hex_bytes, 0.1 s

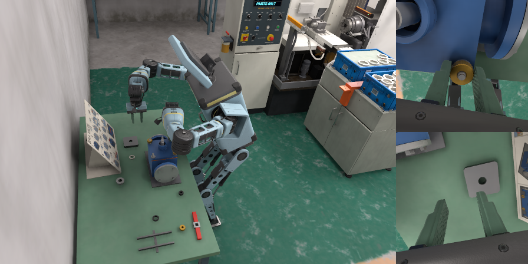R -279 1147 1487, 1 100 0, -96 0 -27, 38. L -71 1181 1390, -1 100 0, -16 0 99, 29. Base. Camera 1357, 5 63 78, 100 -8 0

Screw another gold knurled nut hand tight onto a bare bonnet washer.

800800800800800800A697FF7FB8007FC7FE941FFF800800800
